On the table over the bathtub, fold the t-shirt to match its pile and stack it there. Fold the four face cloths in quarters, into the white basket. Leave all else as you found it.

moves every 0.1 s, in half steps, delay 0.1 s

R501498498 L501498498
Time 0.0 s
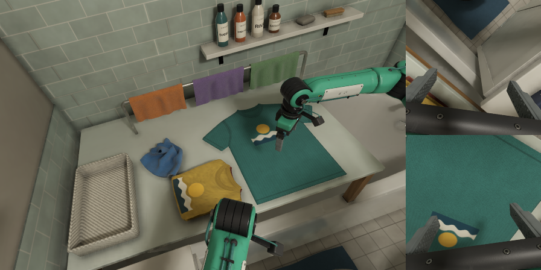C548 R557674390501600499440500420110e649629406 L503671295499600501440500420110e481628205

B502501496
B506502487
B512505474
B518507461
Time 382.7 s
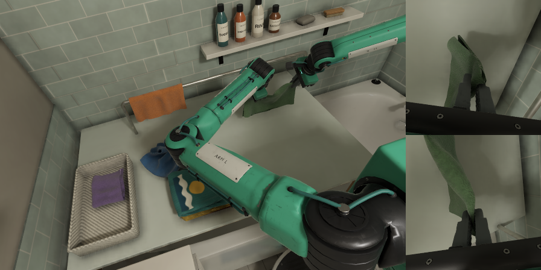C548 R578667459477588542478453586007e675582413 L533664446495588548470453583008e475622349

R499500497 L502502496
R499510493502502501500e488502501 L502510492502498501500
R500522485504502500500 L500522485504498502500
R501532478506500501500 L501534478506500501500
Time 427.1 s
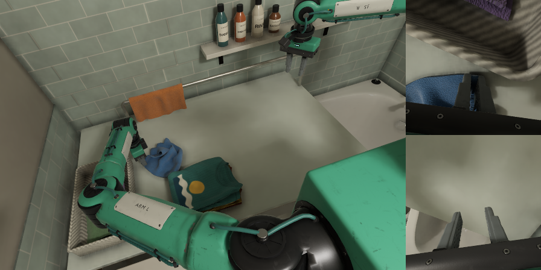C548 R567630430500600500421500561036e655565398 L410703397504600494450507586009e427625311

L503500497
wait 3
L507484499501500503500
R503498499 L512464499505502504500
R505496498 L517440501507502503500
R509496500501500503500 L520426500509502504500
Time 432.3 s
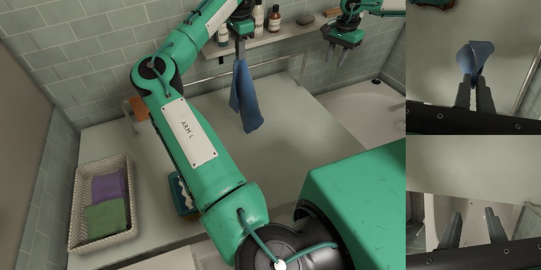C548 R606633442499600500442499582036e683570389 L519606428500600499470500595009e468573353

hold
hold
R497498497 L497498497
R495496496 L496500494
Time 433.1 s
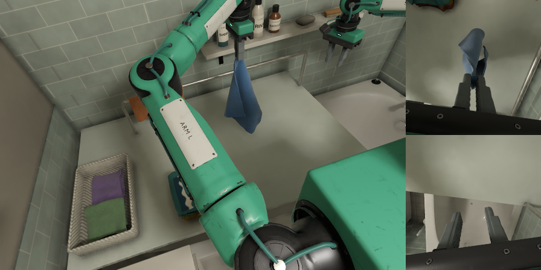C548 R606633442499600500442499582036e683570389 L519606428500600499470501595009e468573353

hold
hold
hold
hold
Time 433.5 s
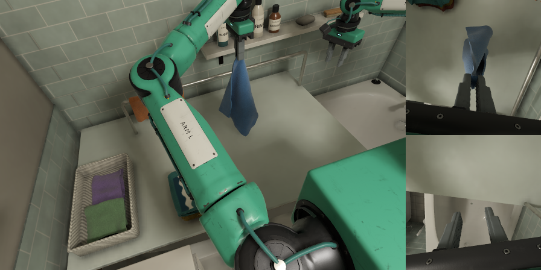C548 R606633442499600500442499582036e683570389 L519606428500600499470501595009e468573353

hold
hold
hold
hold
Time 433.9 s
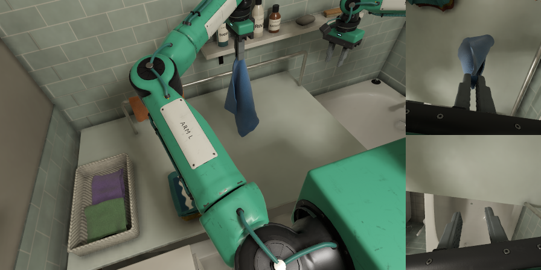C548 R606633442499600500442499582036e683570389 L519606428500600499470501595009e468573353

hold
hold
hold
hold
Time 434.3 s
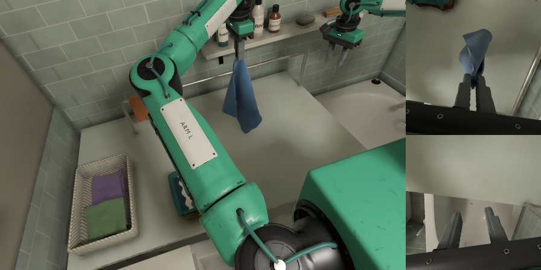C548 R606633442499600500442499582036e683570389 L519606428500600499470501595009e468573353

hold
hold
hold
hold
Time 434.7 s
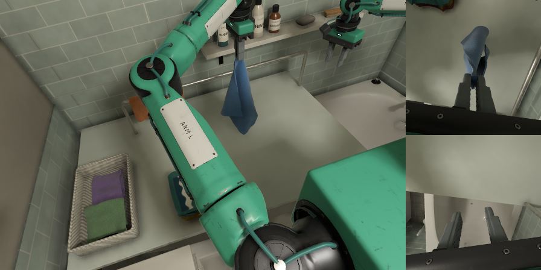C548 R606633442499600500442499582036e683570389 L519606428500600499470501595009e468573353

hold
hold
hold
hold
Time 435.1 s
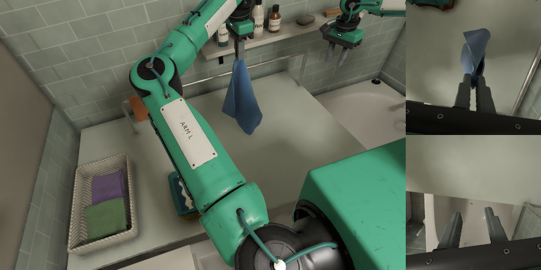C548 R606633442499600500442499582036e683570389 L519606428500600499470501595009e468573353

hold
hold
hold
hold
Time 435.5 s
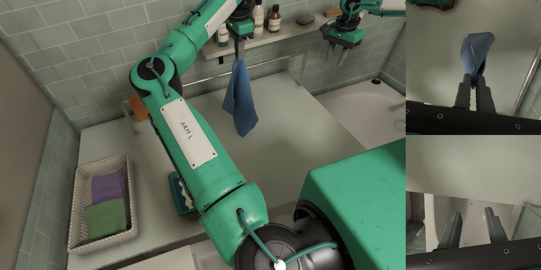C548 R606633442499600500442499582036e683570389 L519606428500600499470501595009e468573353

hold
hold
hold
hold
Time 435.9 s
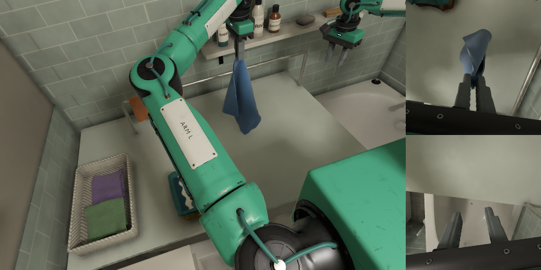C548 R606633442499600500442499582036e683570389 L519606428500600499470501595009e468573353

hold
hold
hold
hold
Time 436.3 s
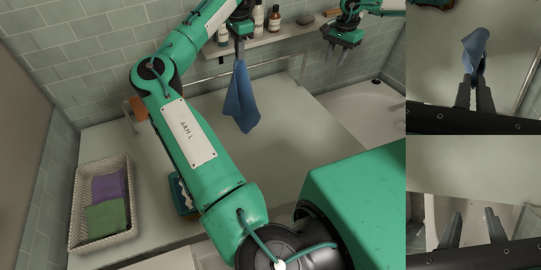C548 R606633442499600500442499582036e683570389 L519606428500600499470501595009e468573353

hold
hold
hold
hold
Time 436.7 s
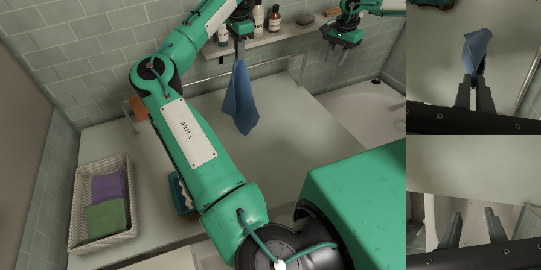C548 R606633442499600500442499582036e683570389 L519606428500600499470501595009e468573353

hold
hold
hold
hold
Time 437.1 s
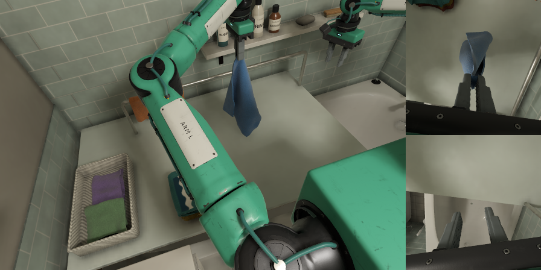C548 R606633442499600500442499582036e683570389 L519606428500600499470501595009e468573353

hold
hold
hold
hold
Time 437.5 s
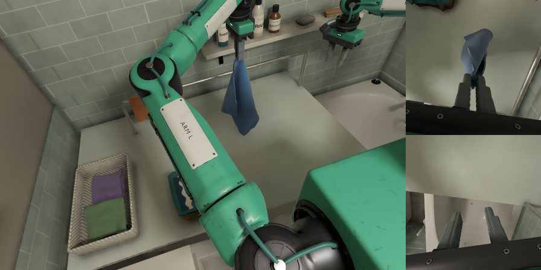C548 R606633442499600500442499582036e683570389 L519606428500600499470501595009e468573353

hold
hold
hold
hold
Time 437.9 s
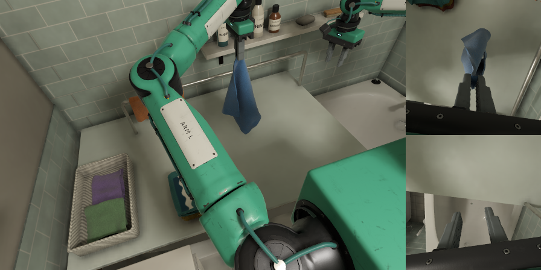C548 R606633442499600500442499582036e683570389 L519606428500600499470501595009e468573353

hold
hold
hold
hold
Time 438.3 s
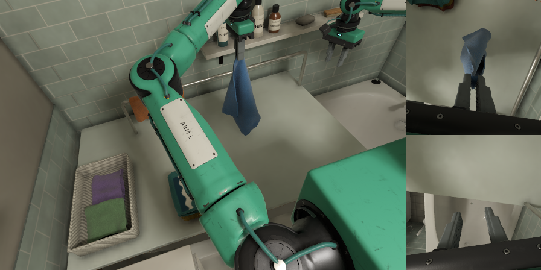C548 R606633442499600500442499582036e683570389 L519606428500600499470501595009e468573353

hold
hold
hold
hold
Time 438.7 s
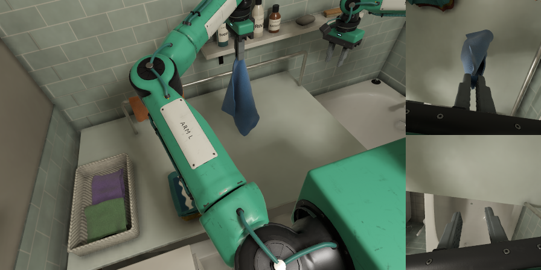C548 R606633442499600500442499582036e683570389 L519606428500600499470501595009e468573353

hold
hold
hold
hold
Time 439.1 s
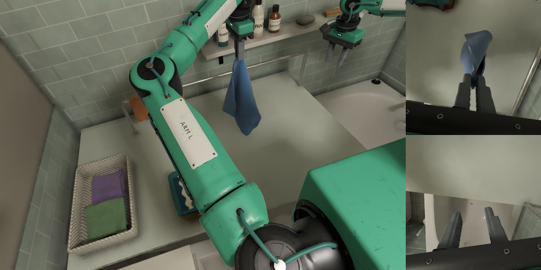C548 R606633442499600500442499582036e683570389 L519606428500600499470501595009e468573353

hold
hold
hold
hold
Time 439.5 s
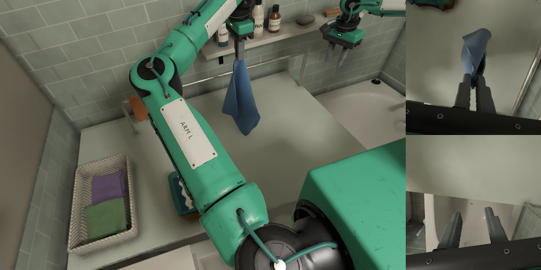C548 R606633442499600500442499582036e683570389 L519606428500600499470501595009e468573353

hold
hold
hold
hold
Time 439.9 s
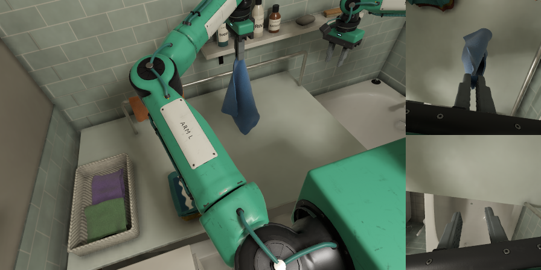C548 R606633442499600500442499582036e683570389 L519606428500600499470501595009e468573353

hold
hold
hold
hold
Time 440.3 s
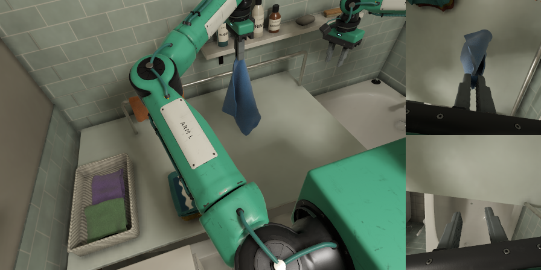C548 R606633442499600500442499582036e683570389 L519606428500600499470501595009e468573353

hold
hold
hold
hold
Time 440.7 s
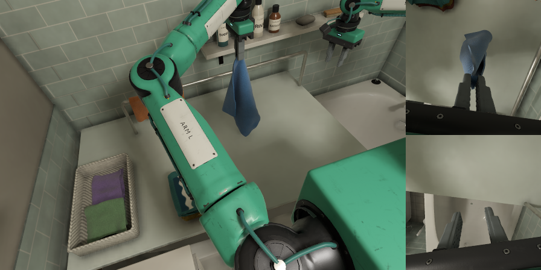C548 R606633442499600500442499582036e683570389 L519606428500600499470501595009e468573353

hold
hold
hold
hold
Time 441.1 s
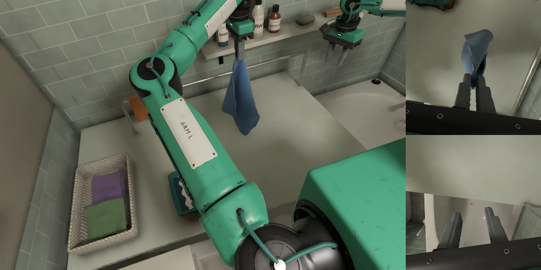C548 R606633442499600500442499582036e683570389 L519606428500600499470501595009e468573353

hold
hold
hold
hold
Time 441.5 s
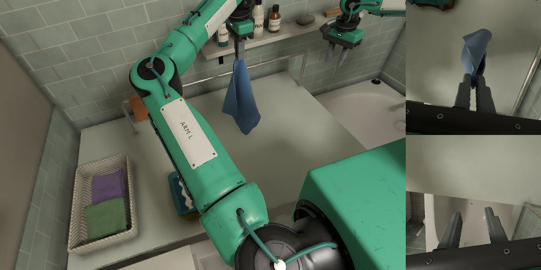C548 R606633442499600500442499582036e683570389 L519606428500600499470501595009e468573353

hold
hold
hold
hold
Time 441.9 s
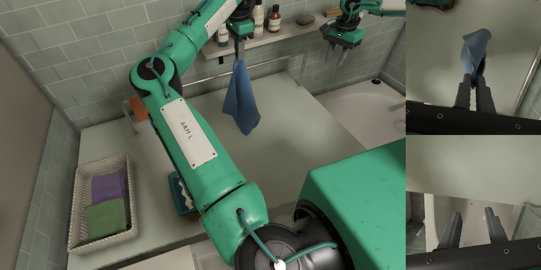C548 R606633442499600500442499582036e683570389 L519606428500600499470501595009e468573353

hold
hold
hold
hold
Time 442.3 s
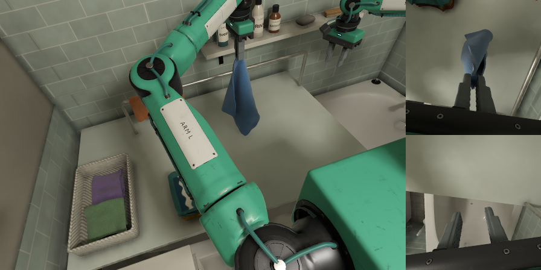C548 R606633442499600500442499582036e683570389 L519606428500600499470501595009e468573353

hold
R493500492498502504500 L496498494500496500500
R485504484496504509503 L497496492500492500500
R479508479492506514500 L497494488500488500500
R473510477490508517500 L497494488500484500500
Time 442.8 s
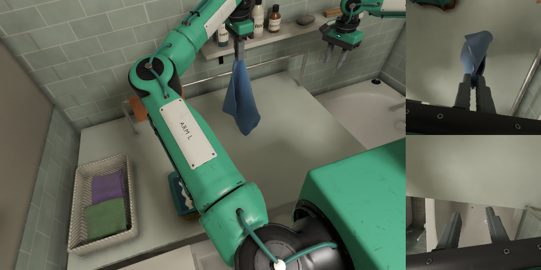C548 R603634440493600497444499583039e684572389 L518606427500600499465501594009e467573353

R471510476489508519500 L495494487500484500500
R472512474488508521500 L495496487500484500500
R470510475488508521500 L495496487501484498500
R470510475489508519503 L497494488501484498500e494494493
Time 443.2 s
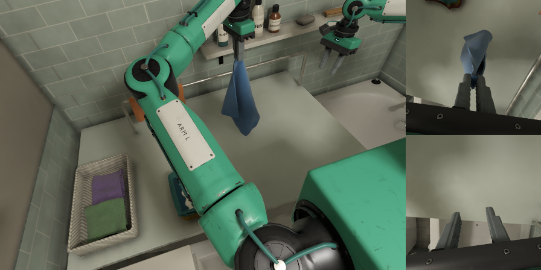C548 R597637435478597489450498587039e687577389 L518605425500600500454500589009e465572352

R468510474489508519500e504516502 L496494485500482500500
R470512475489508519500e504516502 L495494487502482501500
R469510477491508520500 L497494488502484501500
R467510476491506520500 L497496488500484500500
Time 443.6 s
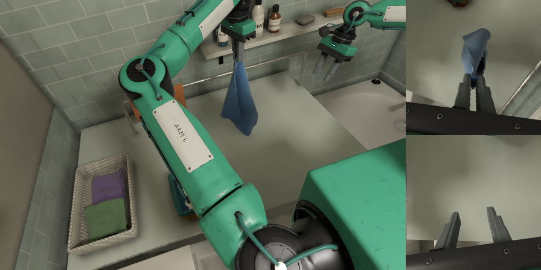C548 R590639431464592484456498590042e689580388 L517604423500600500443500582009e463571350

R465510475488506521500 L497496488500484500500
R466510478489508519503 L497496488500484500500
R466512478489508519500 L498496486500484500500
R465510475490506522500 L496496485500484500500
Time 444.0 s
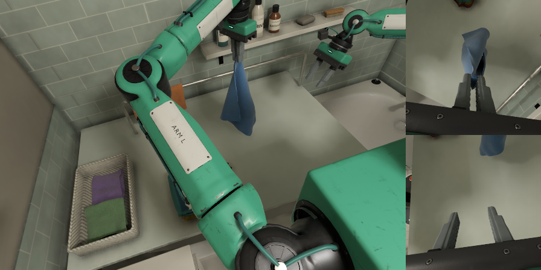C548 R583642426449584479461500592045e690586389 L517604421500600500433500574009e462570349

R465510475490504522500 L495496487500484500500
R464510477492504523500 L497496488500484500500
R463512476492504523500 L497496488500484500500
R463512476492502523503e492526507 L497498488500484500500
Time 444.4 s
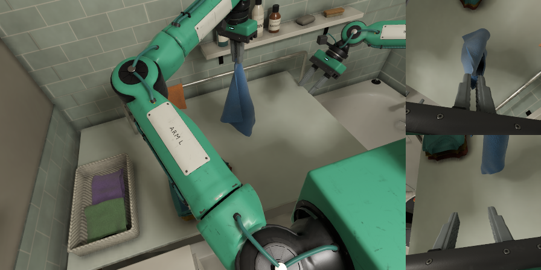C548 R574645421434571475464500593047e691593389 L516603419500600500423500564009e460570347

R462510478493502521500 L497498488500484500500
R460510477493502521500 L497496488500484500500
R461510475492502523500 L498496486500484500500
R461510475492504523500 L498496486500484500500
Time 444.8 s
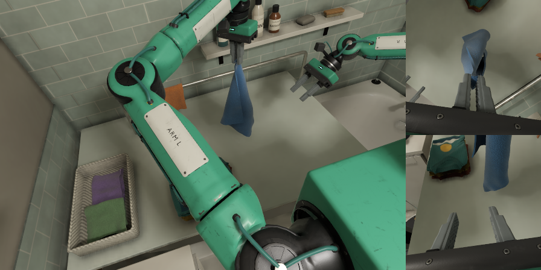C548 R567648417424559473466499594048e691599390 L516603417499600500417499556009e459569346

R461510475492504523500 L497496488501484498500
R458510476492502523500 L497496488501484498500e495494496
R455510477492502523500 L498498486500484500500
R457510478492502523503 L498498486500484500500
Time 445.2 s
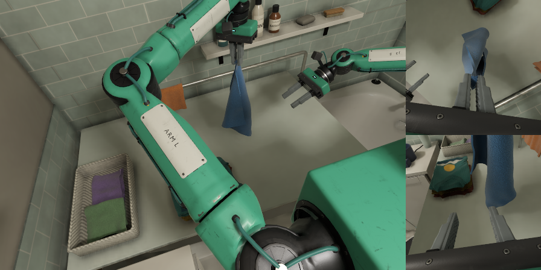C548 R558650413415544471468500595048e689608391 L516603415500600500411500545009e457568345

R458510476492504523500 L497498488500486500500
R457508478493504521500 L497496488500486500500
R466506482494502517500 L499498488500488500500
R477504487497502512500 L497498492500492500500
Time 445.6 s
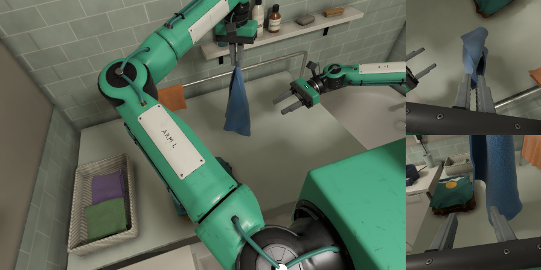C548 R549653409408528471470500595051e685619391 L515603413500600500406500535009e456568343

R489502491 L498498495500496500500
R495498496499500502500 L500498496
R499498497
hold
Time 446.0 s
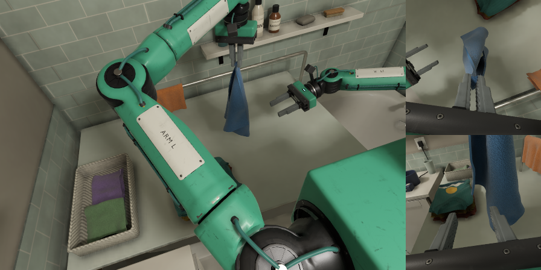C548 R548653408408526471470500595051e685622391 L515603412500600500406500534009e455568343

hold
hold
hold
hold
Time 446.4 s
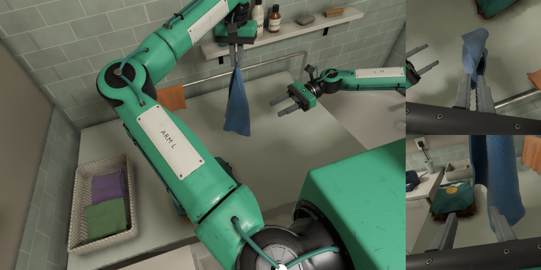C548 R548653408408526471470500595051e685622391 L515603412500600500406500534009e456568343

hold
hold
hold
hold
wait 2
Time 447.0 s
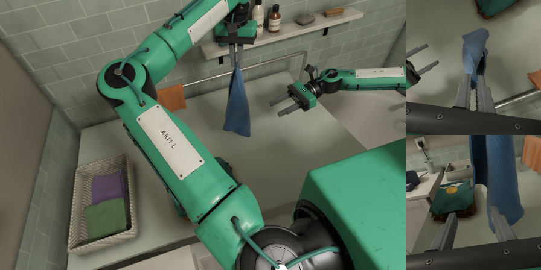C548 R548653408408526471470500595051e685622391 L515603412500600500406500534009e456568343

hold
hold
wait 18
R490500493502504501497
R477502487501508503495
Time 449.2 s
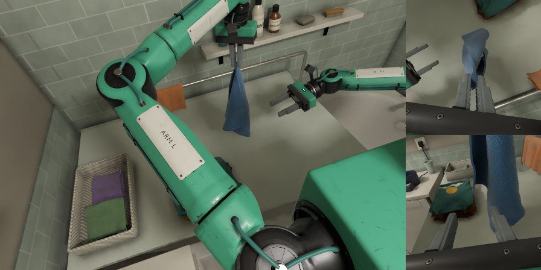C548 R548653408408526472471500596051e684622391 L515603412500600500406500534009e456568343

R467506481499510502500
R460508477500514500500
R455506477502516501500
R455504477501514503495
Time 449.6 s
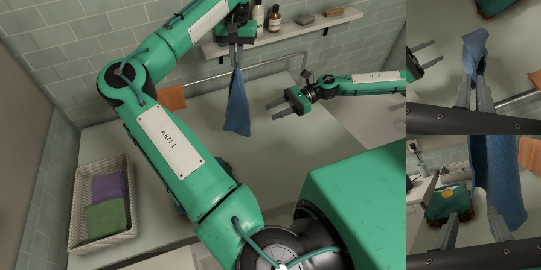C548 R540654405405525480479500598046e681623393 L515603412500600500406500534009e456568343

R457506478499514502500
R460508477499514502500
R468506483500512500500
R477502487500508500500
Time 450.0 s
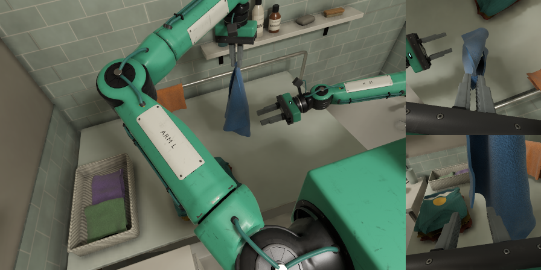C548 R531656401403524490489500599041e674622396 L515603412500600500406500534009e456568343

R488500492
R497500497500502500500
hold
hold
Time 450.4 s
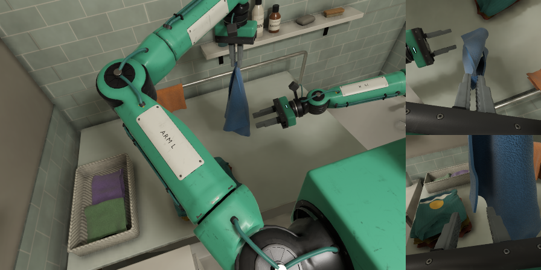C548 R529657400403524493492500600041e673621397 L515603412500600500406500534009e456568343

R495498497500500500497
R486500496500500500494
R478504496
R473504496502500501497
